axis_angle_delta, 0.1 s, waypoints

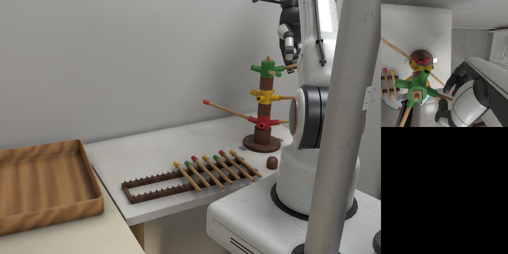R 441 -398 273, -61 56 -56, 23 -55 -80, 5, tips 24 47 155, 26 86 157, 9 61 104, -14 57 92, -31 56 82. Base. Camera -327 658 617, 70 -59 -40, -64 -77 2

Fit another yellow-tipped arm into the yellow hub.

position: 0.2 -0.2 0.2; rotation: 0.25 -0.89 -0.37 0.5; gripper: 0.4; thumb: -0.1 -0.1 -0.1; index: 0.0 0.0 0.0; middle: 0.0 0.0 0.1; ring: 0.0 0.0 0.1; little: 0.0 0.0 0.2
base: -0.1 0.0 0.0
